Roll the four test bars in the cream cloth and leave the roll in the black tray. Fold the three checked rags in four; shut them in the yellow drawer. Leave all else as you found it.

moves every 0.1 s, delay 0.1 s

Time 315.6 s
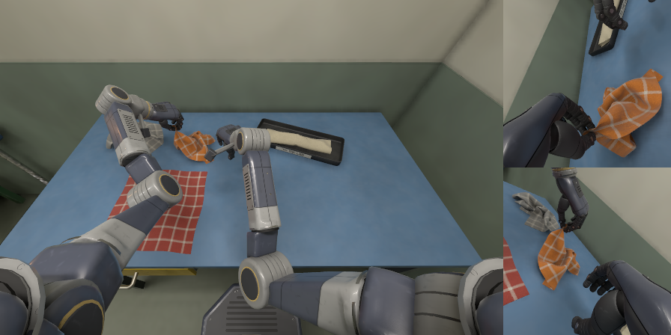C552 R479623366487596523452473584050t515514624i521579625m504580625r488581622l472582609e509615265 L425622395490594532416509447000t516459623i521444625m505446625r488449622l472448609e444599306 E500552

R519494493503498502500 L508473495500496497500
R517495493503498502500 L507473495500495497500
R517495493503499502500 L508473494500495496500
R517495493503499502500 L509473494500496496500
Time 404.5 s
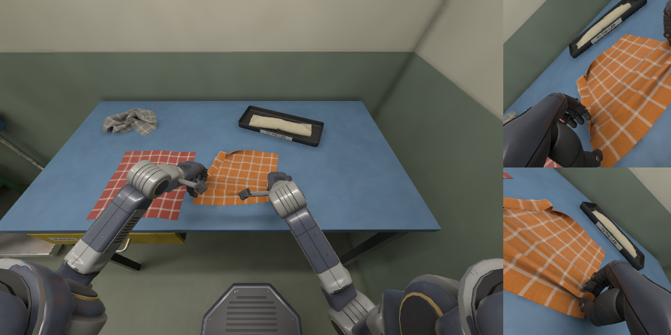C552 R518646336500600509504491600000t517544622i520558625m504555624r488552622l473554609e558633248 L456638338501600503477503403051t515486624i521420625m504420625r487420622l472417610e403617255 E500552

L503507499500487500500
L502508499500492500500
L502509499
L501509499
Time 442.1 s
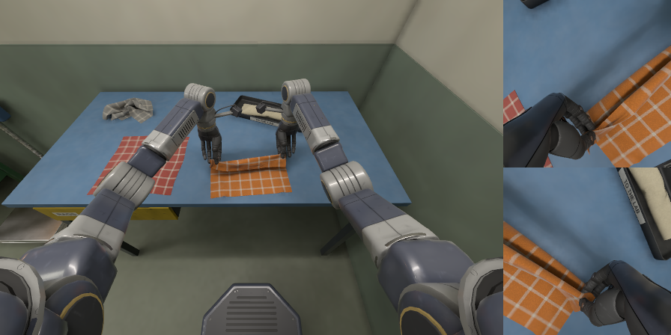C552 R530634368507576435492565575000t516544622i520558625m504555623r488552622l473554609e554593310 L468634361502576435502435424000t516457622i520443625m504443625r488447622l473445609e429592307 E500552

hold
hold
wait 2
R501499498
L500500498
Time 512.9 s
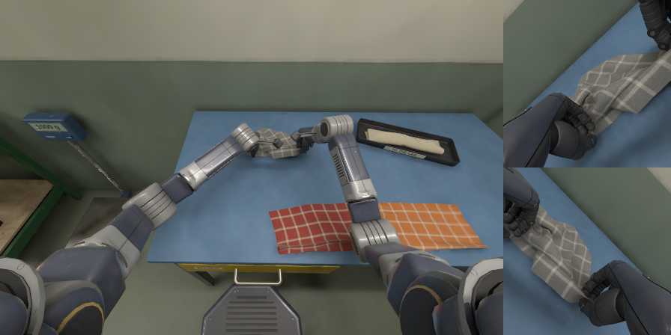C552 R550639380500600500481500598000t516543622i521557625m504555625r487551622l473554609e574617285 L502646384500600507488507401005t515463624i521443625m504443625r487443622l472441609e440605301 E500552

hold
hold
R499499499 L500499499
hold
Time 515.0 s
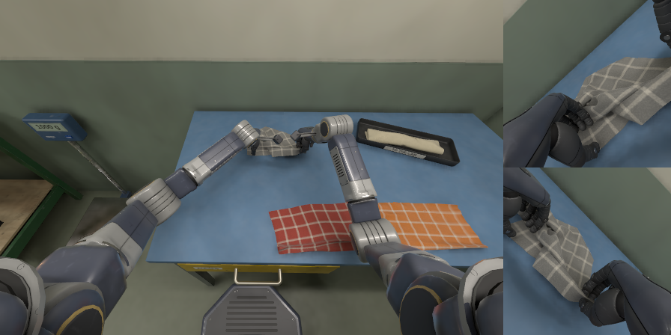C552 R550639380500600500481500598000t516543622i521557625m504555625r487551622l473554609e574617285 L503646389501600509488509401028t515476624i521433625m504433625r487432622l472430609e442603303 E500552

L499502502r500497500
L500502502499500500500t501510501i500494500m500494500r500495500l500495500
L500502501498500500500r500496500
L500502501
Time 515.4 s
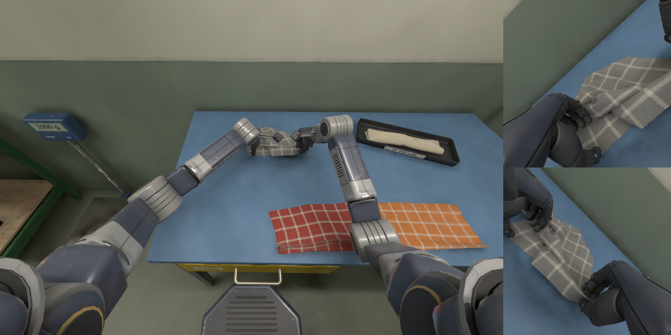C552 R550639380500600500481500598000t516543622i521557625m504555625r487551622l473554609e574617285 L503646391501600507488507401041t515483624i521427625m504427625r487427622l472425609e443602304 E500552

hold
L499502499t500501500i500501500r500502500l500502500
Lt500491500i500504500m500502500r500505500l500505500
Lt501484498i500507499m500503499
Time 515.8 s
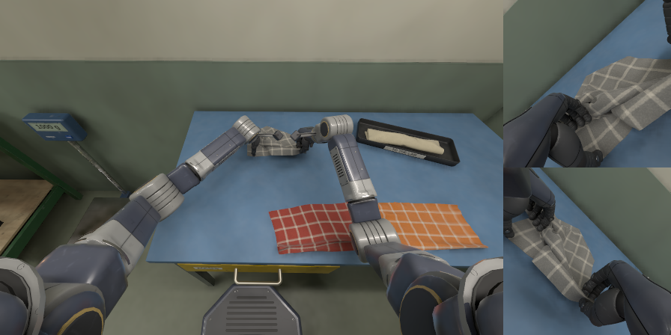C552 R550639380500600500481500598000t516543622i521557625m504555625r487551622l473554609e574617285 L503646391501600505488506401047t515487624i521425625m504425625r487425622l472423609e444601305 E500552

Lt501480497i499508499m500504499
Lt501487498m500505500r500504500l501504500
Lt500497500i500503500r500505500l501505500
Lt500502501m500503500r500505500l500506500
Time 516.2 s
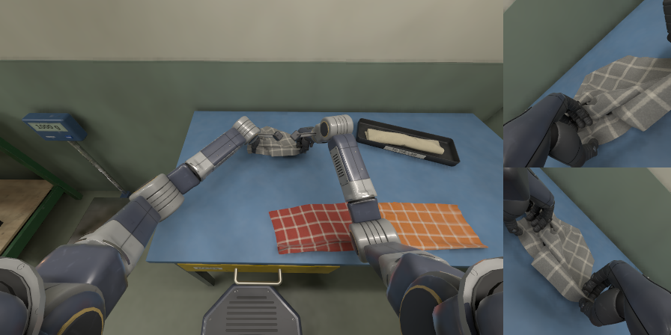C552 R550639380500600500481500598000t516543622i521557625m504555625r487551622l473554609e574617285 L503647391501600505488506401023t516469622i520433624m504429624r487430622l472428609e444601305 E500552

Lt499504501m500502500r500504500
Lm500502500r500503500l500503500
Lt500504501r500503500l500502500
hold
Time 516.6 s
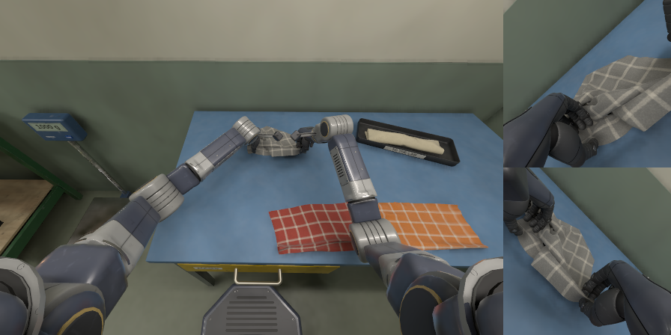C552 R550639380500600500481500598000t516543622i521557625m504555625r487551622l473554609e574617285 L503647391501600506488506401022t515470623i521434625m504432625r487436622l472434609e444601305 E500552

Ll500501500
L499501499499500501500t500503501i500499501r500499500l501500500
L500502499497500501500t500505501i500497501m500498501r500496500l500496500
L500503499t499504501r500494500l500494500
Lr500494500l500494500
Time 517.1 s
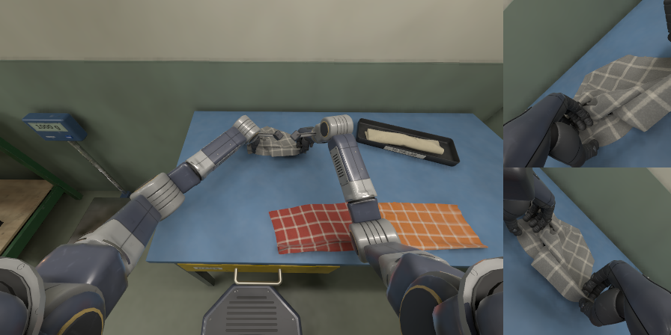C552 R550639380500600500481500598000t516543622i521557625m504555625r487551622l473554609e574617285 L503647391500600504488504401024t515472624i521434625m504433625r487436622l473435609e445600306 E500552

Lt500498500i500501500m500501500r500503500l500504500
Lt501493499i500504499m500502499
L499503499500500500500t501487497i500506499m500504499
Lt501485496i500508498m500504499r500502500
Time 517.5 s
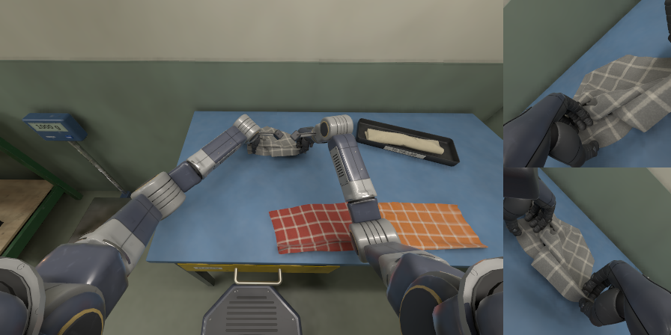C552 R550639381500600500481500598000t516543622i521557625m504555625r487551622l473554609e574617286 L503647392500600503488503401023t515471624i521434625m504433625r487436622l472434609e445600306 E500552

Lt501489497m500504500r500502500l500501500
L499502498501500500500i500505499m500503499r500503500l500502500
Lt500497500i500504500m500503500r500503500l500503500
Lt500497500
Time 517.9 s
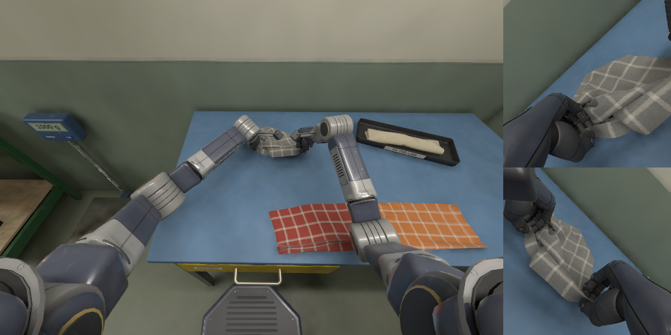C552 R550639380500600500481500598000t516543622i521557625m504555625r487551622l473554609e574617285 L503647391501600504487504401003t516457620i521442623m504438624r487439622l472437609e445600305 E500552

L499502498t500496499i500504499m500502500r500502500l500502500
L499502498501500500500t500495499i500505499m500503500r500503500l500503500
Lt500495498
Lt500494498i499506499m500503500r500502500l500502500
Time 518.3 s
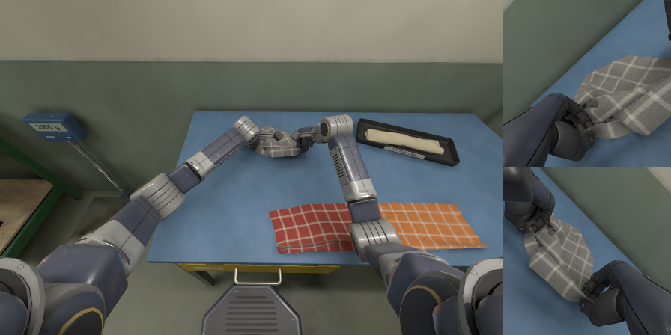C552 R550639380500600500481500598000t516543622i521557625m504555625r487551622l473554609e574617285 L503647392501600506488506401001t516457621i521442624m504440624r487442622l472440609e445601305 E500552

L499503498500500500500m500503499r500502500l500502500
L499503498501500500500t500493498i500506498m500503499
L499503498i500507498m500503499r500502500l500502500
Lt500492497
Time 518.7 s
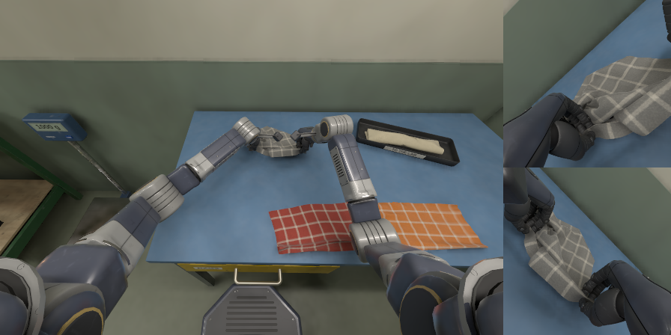C552 R550639380500600500481500598000t516543622i521557625m504555625r487551622l473554609e574617286 L503647392501600507487507401000t516457621i521443624m504441624r487444622l472443609e444601305 E500552

Lt500492497m500503499
Lm500503499r500501500
hold
Lt500491497i500508498m500503499l500501500
hold
R500499499501500500500 L499502498r500501500
L499500498t500490496i499508497m501504499
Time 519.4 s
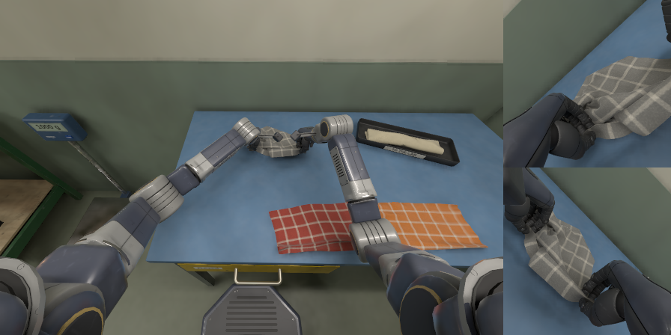C552 R550639381500600500481500598000t516543622i521557625m504555625r487551622l473554609e574617286 L503647392501600508487508401000t517458622i521443625m504442624r487446622l472445609e444601305 E500552

R499499499501501500500 L498497497l501501500e498497502
R499498499 L498494497i499509497e497496503
R499496499 L498490497r500501500
R499495499501501500500 L498488497
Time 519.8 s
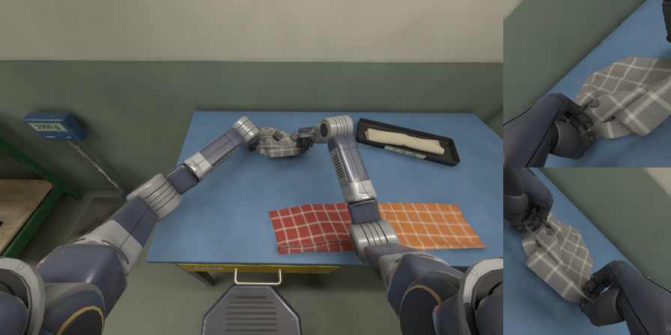C552 R550639380500600501482499598000t516543622i521557625m504555625r487551622l473554609e573617285 L503645391501600507488507401000t516458622i521443625m505443625r487447622l473446609e443601305 E500552

R498494498 L497487496500499500500t500489496m500504499
R498493497502502501500 L494486494501499500500
R498490496503502501500 L491484492501499500500l500501500
R498487494503502500500 L488482489501498500500i500510496m500504498r500501500
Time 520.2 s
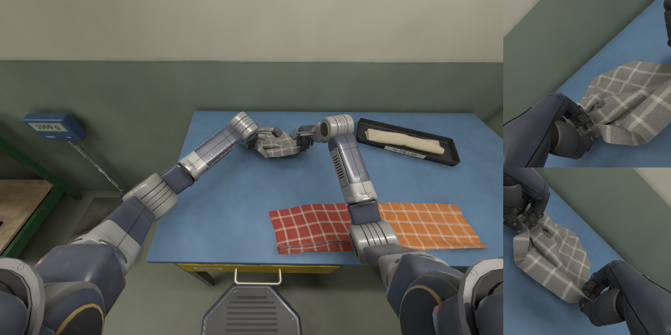C552 R549636380499600503484496599000t516543622i521557625m504555625r487551622l473554609e573618284 L501639389501600508489508401000t516458623i521443625m504444625r487448622l473446609e441600305 E500552

R498484493503502500500 L485479487501498500500t500488496
R497482492503502500500e503499500 L484478486501498500500
R496481492503503500500 L484478486
R496481492503502500500 L485478487501499500500
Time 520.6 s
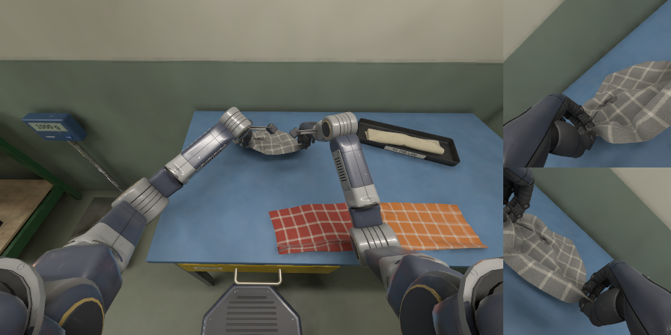C552 R548629377499600508487492599000t516543622i521557625m504555625r487551622l473554609e574618283 L495630384501600510492510401000t517457623i522443625m504445624r487449622l473447609e435602303 E500552

R495481492502502501500 L486477487502498500500l500501500e487498498
R494480493503502501500 L487477487502499500500m500503499
R493478492504501500500 L488477488503499500500t500489495
R491477491504501500500 L488477488503499500500
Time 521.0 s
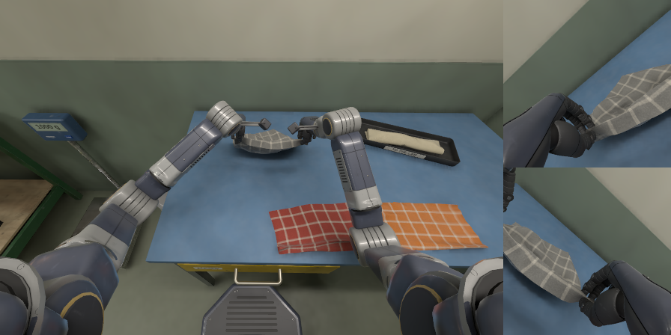C552 R546620375499599513491487599000t516543622i521557625m504555625r487551622l473554609e574618283 L489620378501599513493513401000t517457623i522443625m504446624r487449622l473448609e429602301 E500552

R490476492503501500500 L489476488503499500500
R489475492503501500500 L489475488504499500500
R488475491504501500500 L489475488504499500500
R488474491504502500500 L489475488503499500500
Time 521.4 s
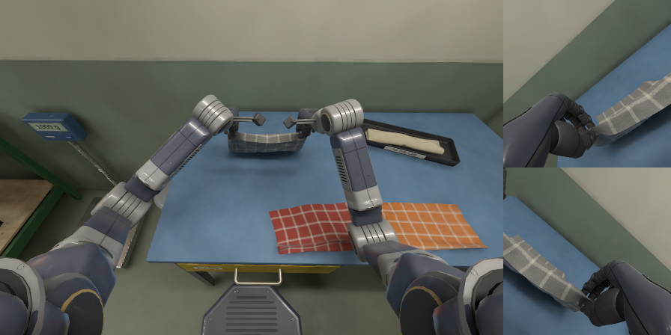C552 R542610371499598518492482598000t516543622i521557625m504555625r487551622l473554609e573617286 L484610374501598519495519402000t517457623i522443625m504446624r487449622l473448609e425602300 E500552

R489473491503502500500 L490473488503499500500e491492502
R489473490503501501500 L490473489503499500500e492491503
R489473490504501501500 L490473488504499500500e493492502
R490472491504501500500 L490472488504499500500e492493502
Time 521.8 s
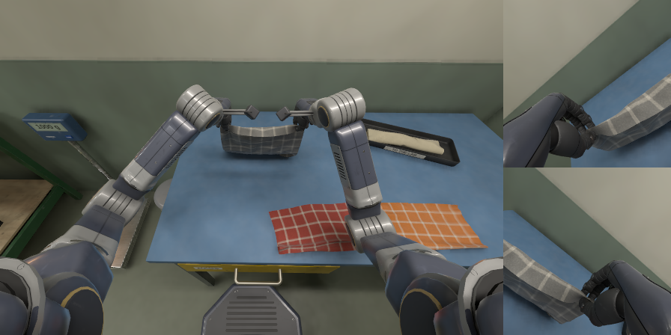C552 R537598368499597524495476597000t516543622i521557625m504555625r487551622l473554609e572614290 L479598369501597524497524403000t517457623i522443625m504446624r487449622l473448609e422600300 E500552

R491471491504502500500 L491471488504499500500e494491504
R492470490504502500500 L492470489504499500500e495489505
R492469490504501500500 L492469489504499500500e496488506
R492469490505501500500 L492468488505499500500e496487506
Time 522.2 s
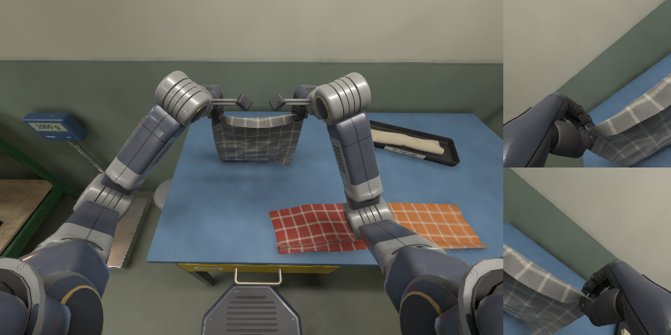C552 R533585364499595530497470595000t516543622i521557625m504555625r487551622l473554609e570609296 L475585365500595530498530405000t517457623i522443625m504446624r487449622l473448609e419596301 E500552

R492468489505502500500 L492468488505499500500e497485507
R492467489505502500500 L492468489504499500500e497484507
R494474492503501500500 L494475491503499500500
R498488496 L497487496
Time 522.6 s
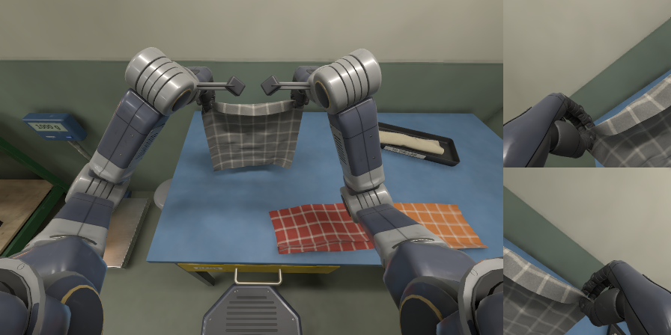C552 R529571361500593537500463593000t516543622i521557625m504555625r487551622l473554609e568601304 L472571360500593537500537407000t517457623i522443625m504446624r487449622l473448609e417589304 E500552

hold
R500500499 L501500499
hold
hold
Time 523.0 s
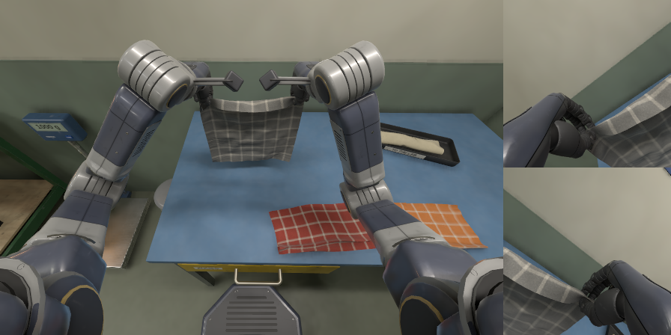C552 R529570360500593537500463593000t516543622i521557625m504555625r487551622l473554609e567598305 L471570360500593537500537407000t517457623i522443625m504446624r487449622l473448609e417587305 E500552

hold
hold
hold
hold
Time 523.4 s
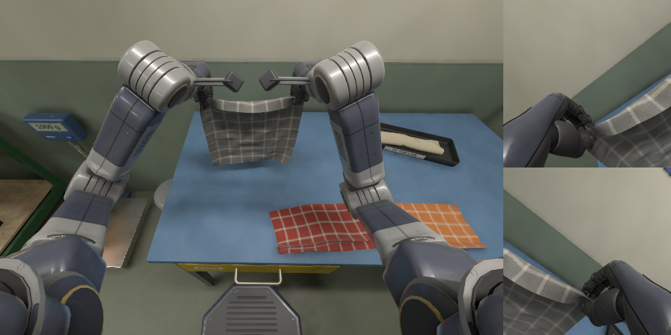C552 R529570360500593537500463593000t516543622i521557625m504555625r487551622l473554609e567598305 L471570360500593537500537407000t517457623i522443625m504446624r487449622l473448609e417587305 E500552

hold
hold
hold
hold
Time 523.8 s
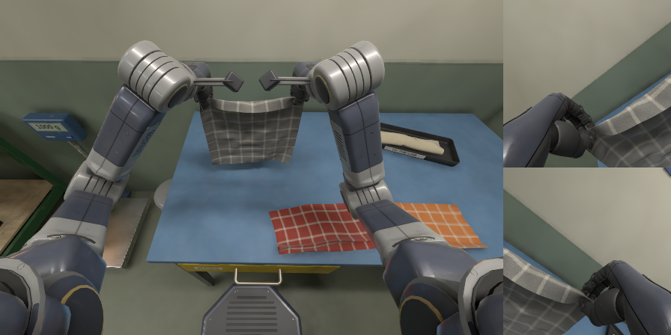C552 R529570360500593537500463593000t516543622i521557625m504555625r487551622l473554609e567598305 L471570360500593537500537407000t517457623i522443625m504446624r487449622l473448609e417587305 E500552

hold
hold
hold
hold
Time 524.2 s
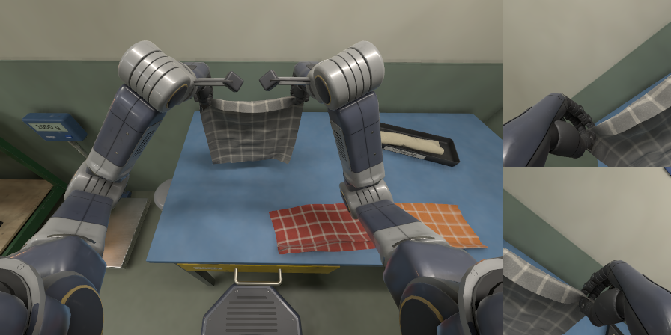C552 R529570360500593537500463593000t516543622i521557625m504555625r487551622l473554609e567598305 L471570360500593537500537407000t517457623i522443625m504446624r487449622l473448609e417587305 E500552

hold
hold
hold
hold
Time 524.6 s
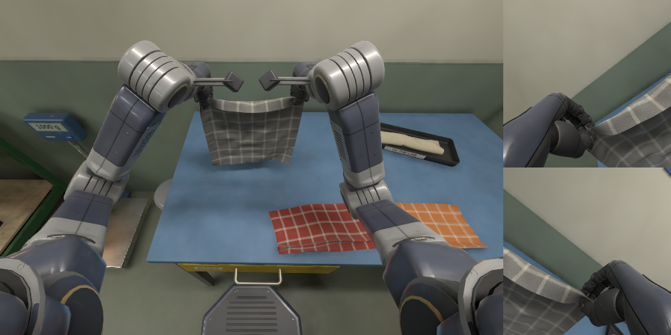C552 R529570360500593537500463593000t516543622i521557625m504555625r487551622l473554609e567598305 L471570360500593537500537407000t517457623i522443625m504446624r487449622l473448609e417587305 E500552

hold
hold
hold
hold
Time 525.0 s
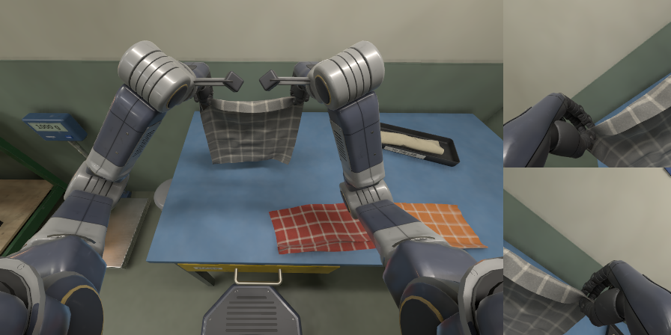C552 R529570360500593537500463593000t516543622i521557625m504555625r487551622l473554609e567598305 L471570360500593537500537407000t517457623i522443625m504446624r487449622l473448609e417587305 E500552

hold
hold
hold
hold
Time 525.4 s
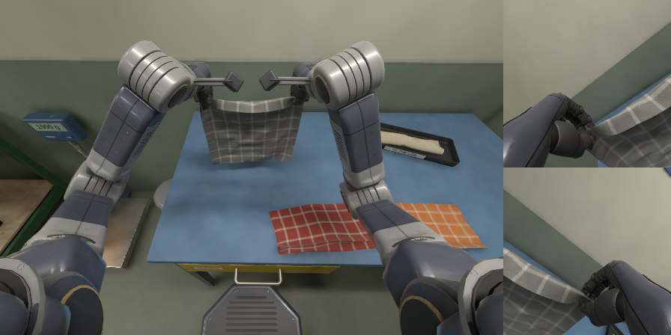C552 R529570360500593537500463593000t516543622i521557625m504555625r487551622l473554609e567598305 L471570360500593537500537407000t517457623i522443625m504446624r487449622l473448609e417587305 E500552

hold
hold
hold
hold
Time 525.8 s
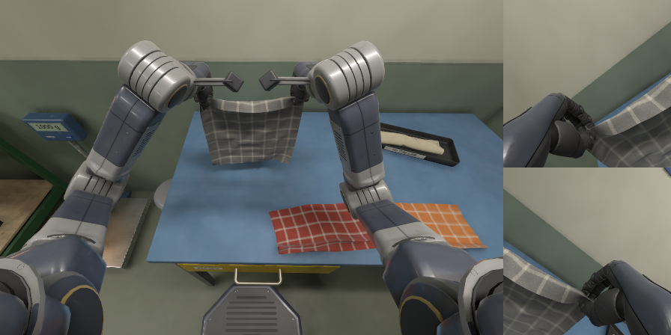C552 R529570360500593537500463593000t516543622i521557625m504555625r487551622l473554609e567598305 L471570360500593537500537407000t517457623i522443625m504446624r487449622l473448609e417587305 E500552

hold
B496502500
B486507500
R500499497501500500500 B473512501
B462517501
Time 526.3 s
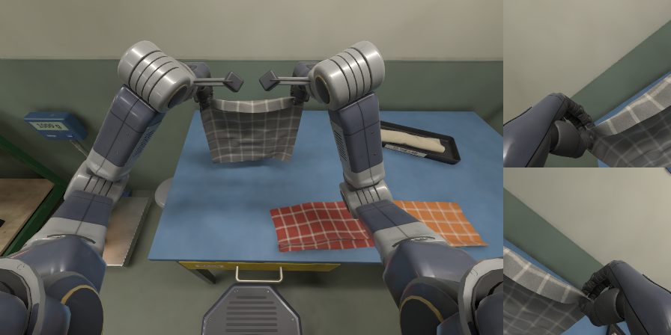C553 R529571359500593537500463593000t516543622i521557625m504555625r487551622l473554609e567598304 L471571359499593537500537407000t517457623i522443625m504446624r487449622l473448609e417587304 E500552

B453521501
B447524501
B445525501
B447525501
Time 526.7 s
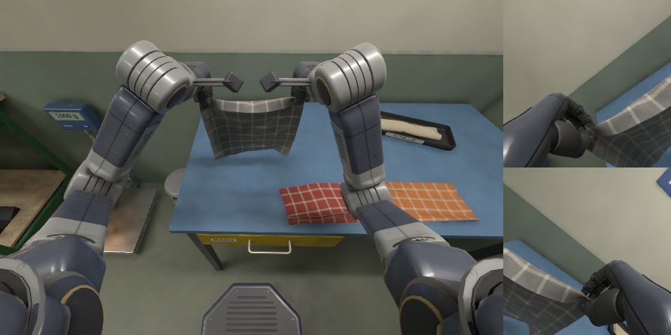C552 R529570360500593538500462593000t516543622i521557625m504555625r487551622l473554609e569599308 L471570359500593538500538407000t517457623i522443625m504446624r487449622l473448609e419587309 E500552

B451523500
B458520500
L502500501 B467515501
B479509501
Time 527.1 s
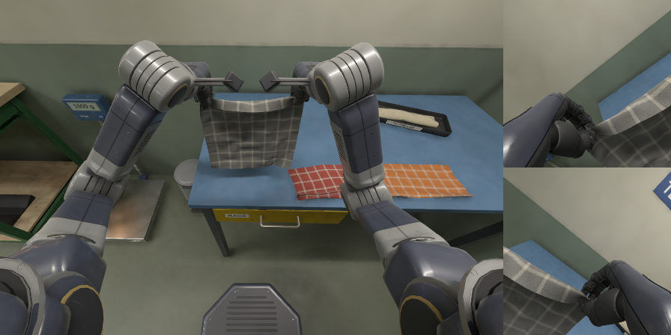C552 R529570361500593538500462593000t516543622i521557625m504555625r487551622l473554609e569599308 L471570361500593537500537407000t517457623i522443625m504446624r487449622l473448609e419588308 E500552

B491504500
R503501502
hold
hold
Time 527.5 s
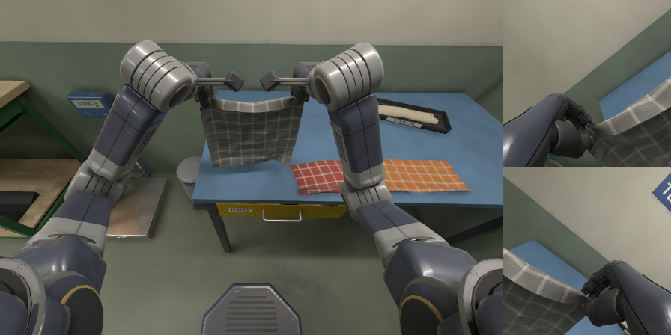C552 R529570361500593537500463593000t516543622i521557625m504555625r487551622l473554609e567599305 L472570361500593537500537407000t517457623i522443625m504446624r487449622l473448609e418587305 E500552

hold
hold
hold
hold
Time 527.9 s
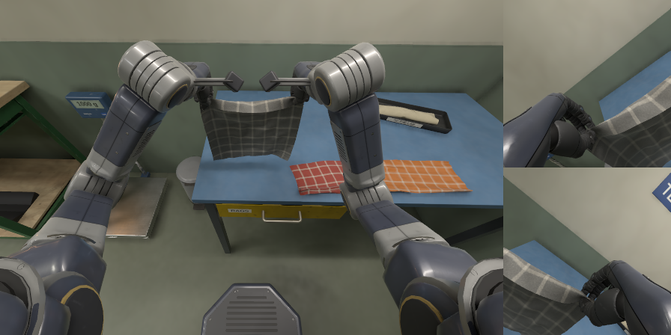C552 R529570360500593538500462593000t516543622i521557625m504555625r487551622l473554609e567599305 L471570360500593537500537407000t517457623i522443625m504446624r487449622l473448609e418587306 E500552

hold
hold
hold
hold
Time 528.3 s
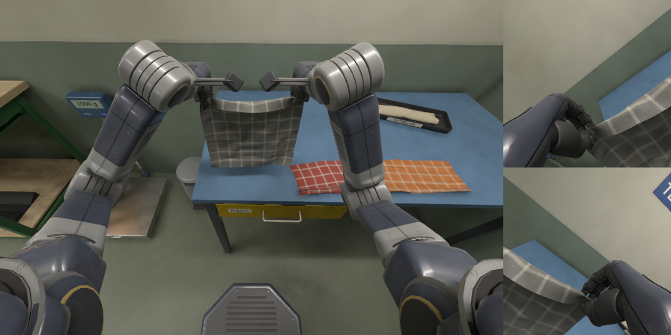C552 R529570360500593538500462593000t516543622i521557625m504555625r487551622l473554609e567599305 L471570360500593537500537407000t517457623i522443625m504446624r487449622l473448609e417587305 E500552

hold
hold
hold
hold
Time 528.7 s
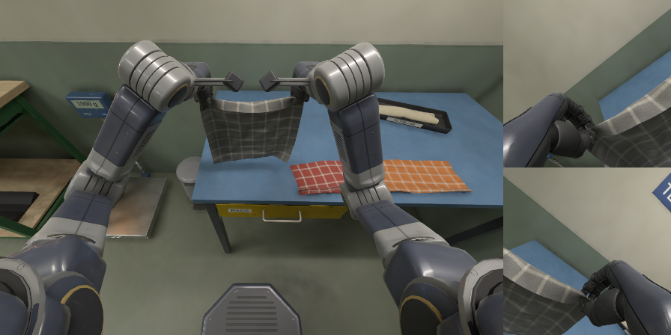C552 R529570360500593538500462593000t516543622i521557625m504555625r487551622l473554609e567599305 L471570360500593537500537407000t517457623i522443625m504446624r487449622l473448609e417587305 E500552

hold
hold
hold
hold
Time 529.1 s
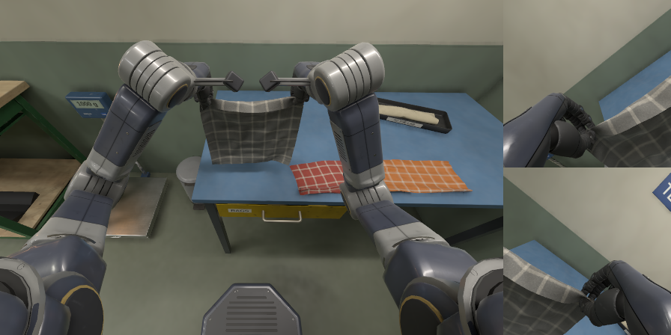C552 R529570360500593538500462593000t516543622i521557625m504555625r487551622l473554609e567599305 L471570360500593537500537407000t517457623i522443625m504446624r487449622l473448609e417587305 E500552

hold
hold
hold
hold
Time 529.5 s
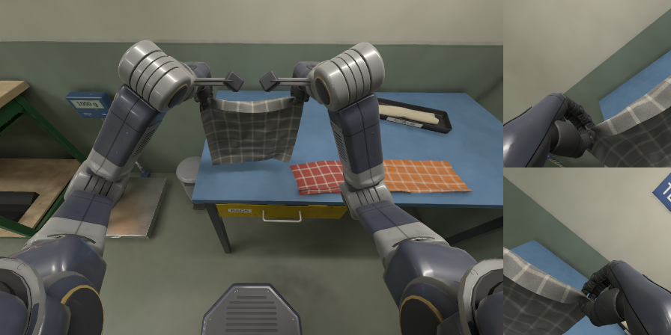C552 R529570360500593538500462593000t516543622i521557625m504555625r487551622l473554609e567599305 L471570360500593537500537407000t517457623i522443625m504446624r487449622l473448609e417587305 E500552

hold
hold
hold
hold
